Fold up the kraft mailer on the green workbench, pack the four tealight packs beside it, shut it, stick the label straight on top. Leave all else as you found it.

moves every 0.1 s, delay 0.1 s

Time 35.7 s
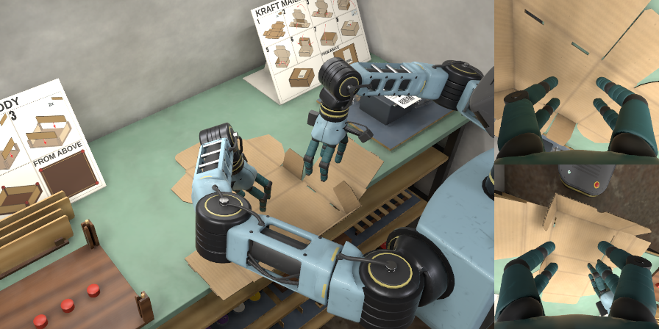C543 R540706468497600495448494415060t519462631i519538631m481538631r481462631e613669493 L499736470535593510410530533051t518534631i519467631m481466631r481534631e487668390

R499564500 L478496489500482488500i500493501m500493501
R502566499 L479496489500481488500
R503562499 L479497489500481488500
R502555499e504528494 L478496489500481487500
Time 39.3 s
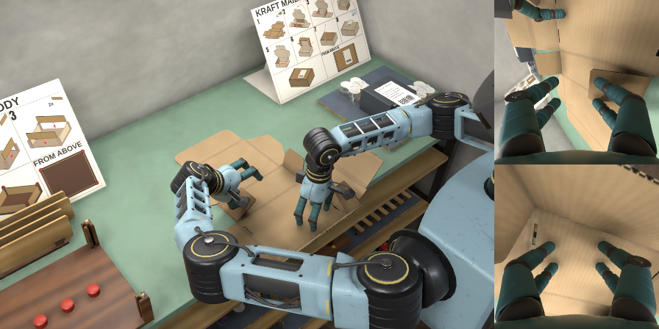C543 R539747468500600500449500414060t519462631i519538631m481538631r481462631e612686488 L498734481555562556452578460049t518532631i519467631m481467631r481533631e484678379

hold
Lt500501500
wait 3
L500501500t500502500
L499501500
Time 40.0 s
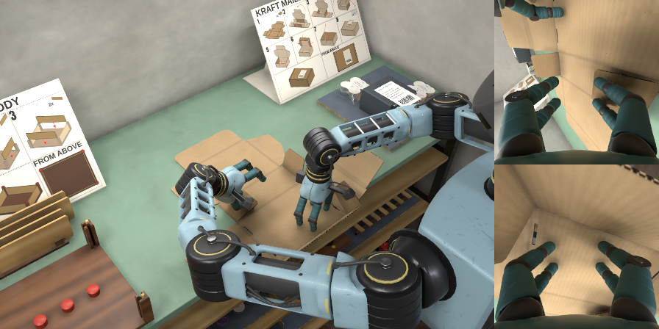C543 R539747468500600500449500414060t519462631i519538631m481538631r481462631e612686488 L500737482555562556452578460049t518532631i519467631m481467631r481533631e485679380

Rr500499500
Rt501500500 Lt500501501
hold
Ri500502500
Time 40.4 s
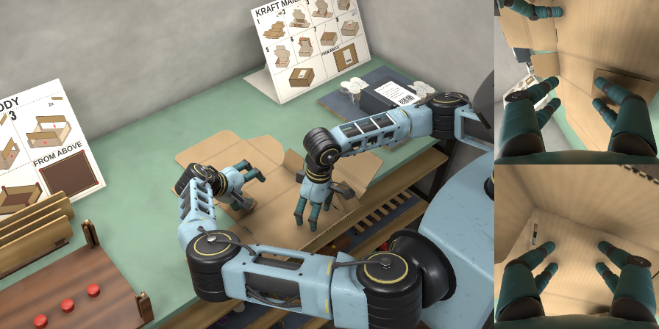C543 R539747468500600500449500414060t519462631i519538631m481538631r481462631e612686488 L499737482555562556452578460050t519533631i519467631m481467631r481533631e485679380

hold
L499496498
L493481492
Rt500500499 L488468482t500501499
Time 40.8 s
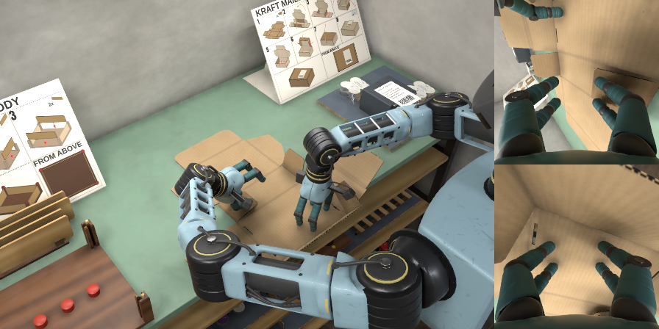C543 R539747468500600500450500414060t519462631i519538631m481538631r481462631e612686488 L499737482555562556452578460050t518533632i519467631m481467631r481533631e485679380

Rt499500500 L486465469501500499500
Rm500501500 L487472457502500497500t500500499
L491485446503500496500
L494496440503500496500t500499500
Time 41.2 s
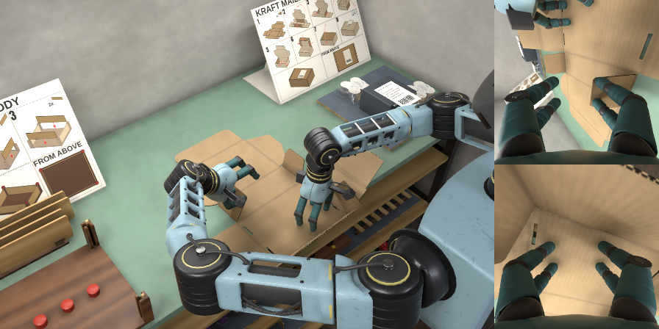C543 R539747468499600500450500414060t519462631i519538631m481538631r481462631e613686488 L495726473555561557453579461051t519534631i519467631m481467631r481533631e480673369

L496503436503500496500
L497505436504500495500
Rt500500501i500502501 L498506436504500495500
L502507437503501495500
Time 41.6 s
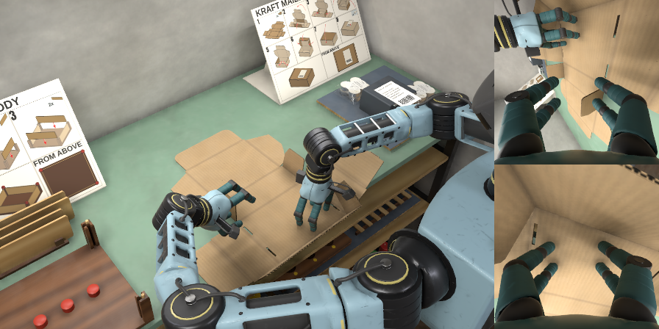C543 R539747468499600500450500414060t518462631i519538631m481538631r481462631e612686488 L493725454556557560456582463050t519533631i519467631m481467631r481533631e480672347

L511512440502501496500
L521518444
R502508500m500501500 L529523448
L534526452
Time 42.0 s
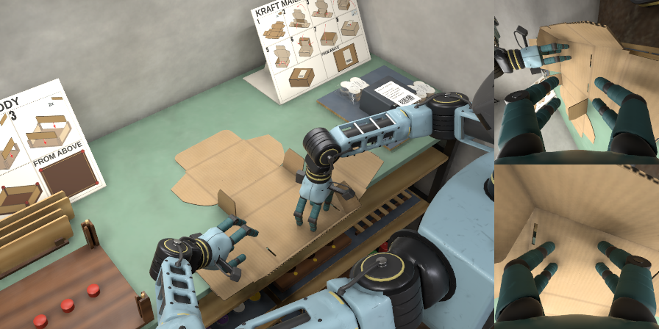C543 R539747468500600500450500414060t519462631i519538631m481538631r481462631e612686488 L495729429558552563460586467050t519533631i519467631m481467631r481533631e485670328

L536526454
L537524462
L536515483
Rr500501500 L532505506500501500500
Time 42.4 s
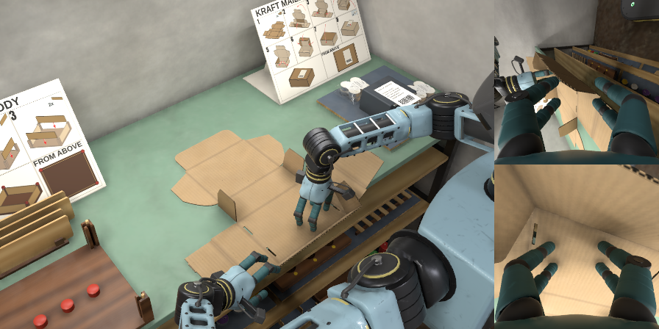C543 R539747468500600500450500414060t519462631i519538631m481538631r481462631e612686488 L507738413559551563461586467050t519533631i519467631m481467631r481533631e491667317

L520495522
L506489528
L492487529
L484489530
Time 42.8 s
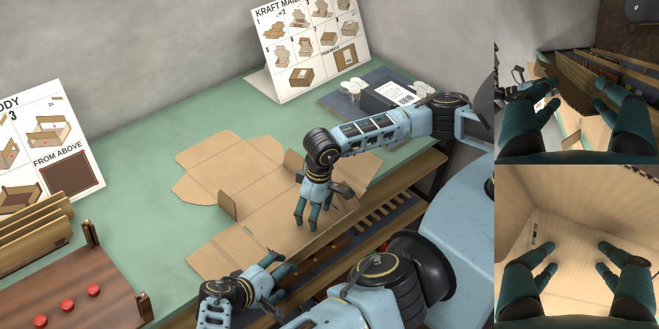C543 R539747468500600500450500414060t518462631i519538631m481538631r481462631e612686488 L515738417559551562460586467050t519533631i519467631m481467631r481533631e489668319

Ri500503501 L483493532
L486496534e488508526
L492499536e488508529
Rm500501501 L496500537
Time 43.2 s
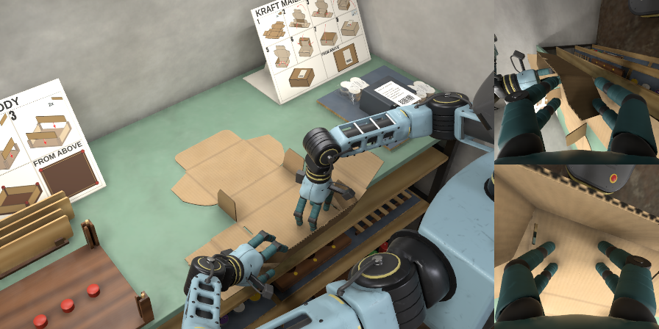C543 R539747468500600500450500414060t518462631i519538631m481538631r481462631e612686488 L510735428560551562460586467050t519533631i519467631m481467631r481533631e485672327

L500502538
Rt500500499 L503503537
Ri500503500 L507504536
L513504534
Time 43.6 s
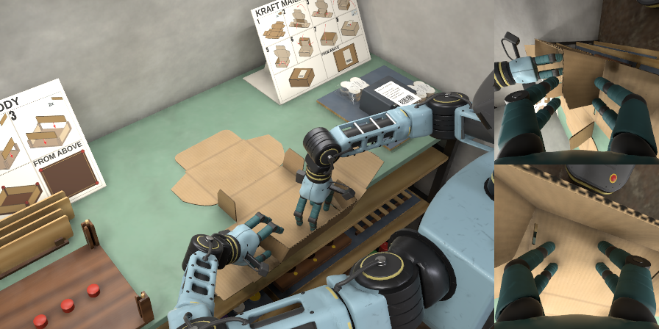C543 R539747468500600500450500414060t518462631i519538631m481538631r481462631e612686488 L509735441560551562460586467050t519533631i519467631m481467631r481533631e482675339

L521504528
Rt500500501 L528503521
Rm500501500 L533503510
Rr500500501 L532502502
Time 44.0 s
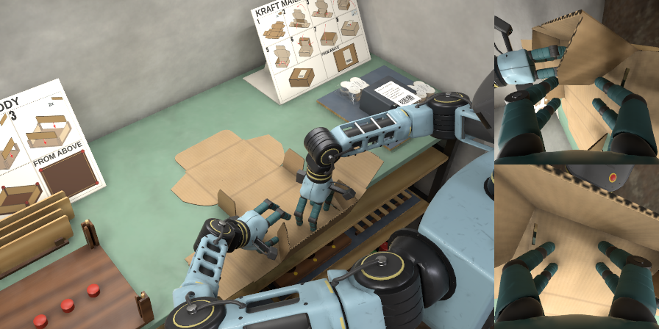C543 R539747468499600500450499414060t518462630i519538631m481538631r481462631e613686488 L514737451560551562460586467050t519533631i519467631m481467631r481533631e481678348

L522502499
L505501499
L483502501
L465502499t500500501
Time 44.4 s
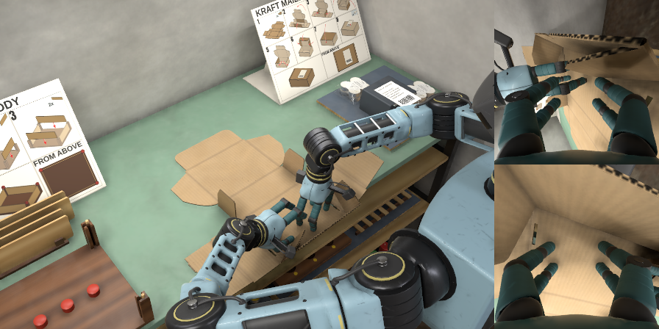C543 R539747468500600500450500414060t518462631i519538631m481538631r481462631e612686488 L523738452559551562460586467050t518533631i519467631m481467631r481533631e480678349

L456502491
L455500480
L461498466
L468495456t500500499
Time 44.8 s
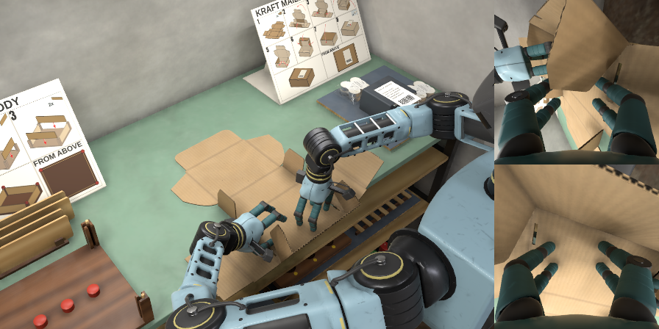C543 R539747468500600500450500414060t518462631i519538631m481538631r481462631e612686488 L511738451559551562460586467050t518533632i519467631m481467631r481533631e481678346

L475492447
L478490443
Rt500499501i500502501 L479494442499499502500
L476501444499497504500
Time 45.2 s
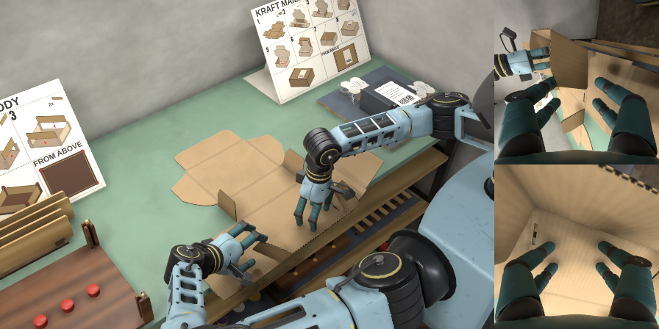C543 R539747468500600500450500414060t518462631i519538631m481538631r481462631e612686488 L499736435559551563460586467050t518533631i519467631m481467631r481533631e484673332

L473511447498496507500
L473520453497495508500
L478531465497496508500
L488535480498497505500
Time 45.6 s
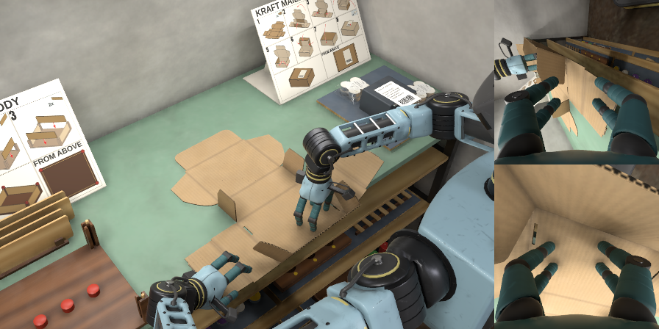C543 R539747468500600500450500414060t518462632i519538631m481538631r481462631e612686488 L489739413552556565456582464050t518533631i519467631m481467631r481533631e489667319

Rt501500500 L505528498
Ri500503500 L517513512
L523492518
Rr500501500 L520474517
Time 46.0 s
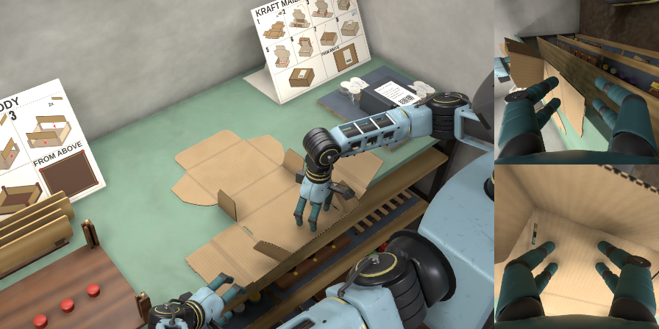C543 R539747468500600500450500414060t519462631i519538631m481538631r481462631e612686488 L488748410548559565454580462050t518533631i519467631m481467631r481533631e489669320

L515460513
Rt500499500 L514452511499501500500
L515448513498503499500
L520447517498505498500
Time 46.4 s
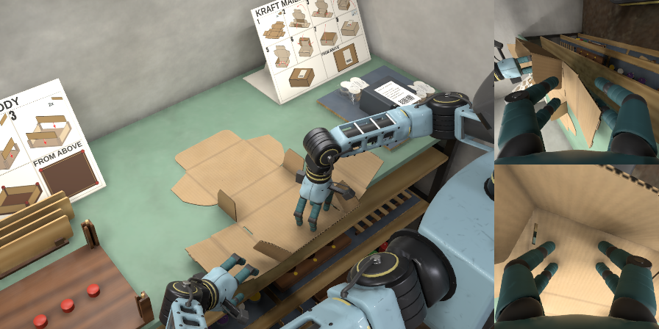C543 R539747468500600501450500414060t519462631i519538631m481538631r481462631e612686488 L494739414547560565453579461050t518533631i519467631m481467631r481533631e491665317

L526448523497506497500
L532453528497506497500
L538462532497506497500r500497500
L541471535497506496500
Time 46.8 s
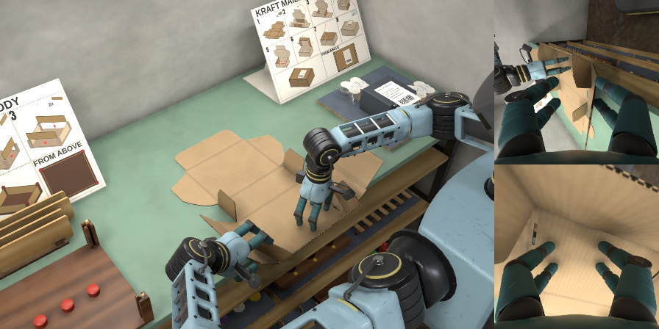C543 R539747468500600500450500414060t519462631i519538631m481538631r481462631e612686488 L502718422552561559453579460050t518533631i519467631m481467631r481535631e490664318

L544482537497506496500r500496500e480509537
Ri500503501 L540491534497506497500e482508539
L527497523
hold
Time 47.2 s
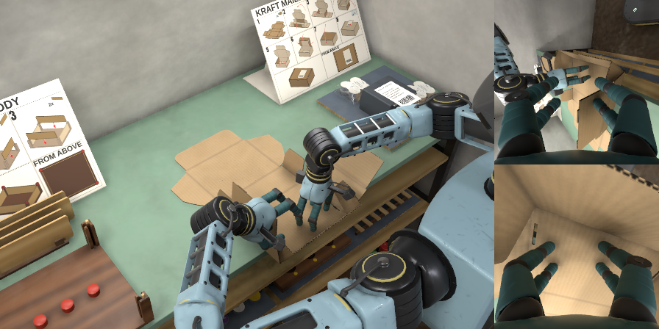C543 R539747468500600500450500414060t519462631i519538631m481538631r481462631e612686488 L515711432558561553453579460050t518533631i519467631m481467631r481534631e484667329

hold
L501500500
hold
hold
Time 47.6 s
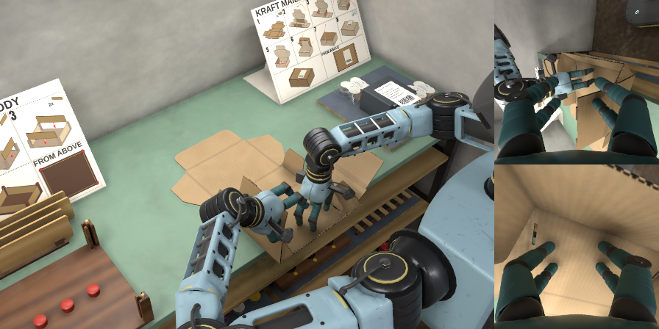C543 R539747468500600500450500414060t519462631i519538631m481538631r481462631e612686488 L520711436560561551453579461050t518533631i519467631m481467631r481533631e483668332

hold
L502500501
Lr500498499
Rm500501501
hold
L501500501
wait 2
Rm500501500 L499488495
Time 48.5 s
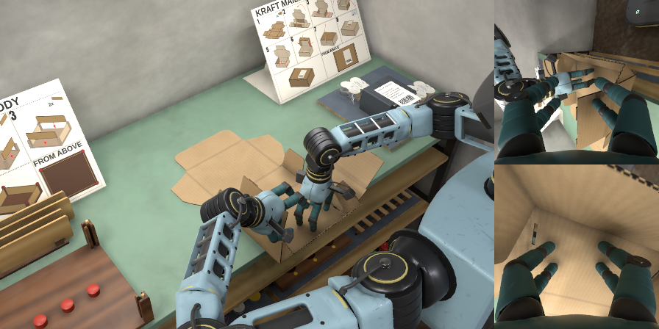C543 R539747468499600500450500414060t519462631i519538631m481538631r481462631e612686488 L520711436560561551453579461050t518533631i519467631m481467631r481532631e483668333

L496472486501499500500r500499500
L494457481501498501500
L494450481t500498500i500502500m500502500r500497500
L488461497498498506500t500495500i500505500m500505500r500500501
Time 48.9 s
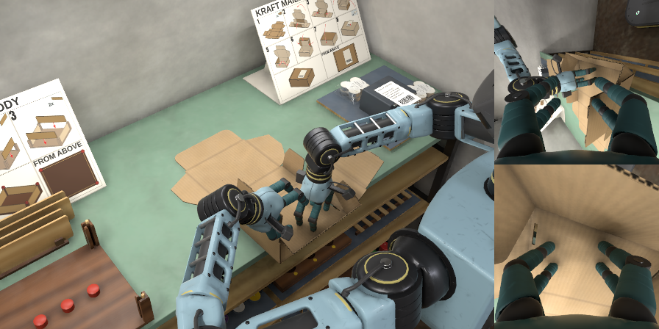C543 R539747468499600500450500414060t519462631i519538631m481538631r481462631e612686488 L519703433559561553453579461050t518533631i519467631m481467631r481532630e485665327

L478479518496498512500
R500500500499501501500 L470495536494497518500t500495500i500505500m500505500
R497488499497503503500t499502500i500500501m500499500r500503500 L467503544493497520500t500495500i500505500m500505500r500501500
R490484499493506507500t500505500i500496500m500495500r500505500 L467505546492496521500t500495500i500505500m500505500
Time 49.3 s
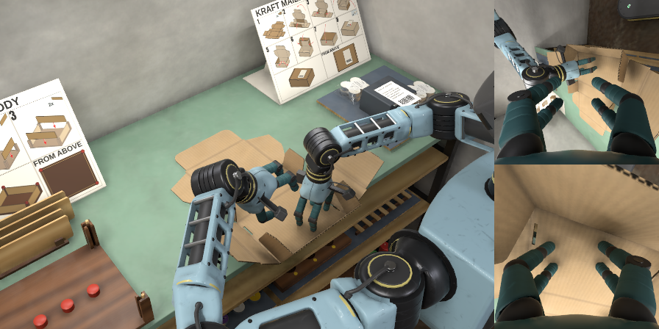C543 R539747468499600500449500414060t519462631i519538631m481538631r481462631e612686488 L512693436550570551445571457041t518528631i519471631m481471631r481532631e483664332

R485485497489509511500i500496499r500505500 L468506545493496522500t500496500i500505500m500505500
R481493496487510513500t500505500i500496499m500495500r500505500 L468506545493495522500t500496500i500505500m500505500e494491555
R479497496486511514500t500505500i500495500m500495500r500505500 L468506545493495522500t500496500i500505500m500505500e498489555
R478499498486511515500t500505500i500495500m500495500r500505500 L467507545493495522500t500496500i500505500m500505500e502488555
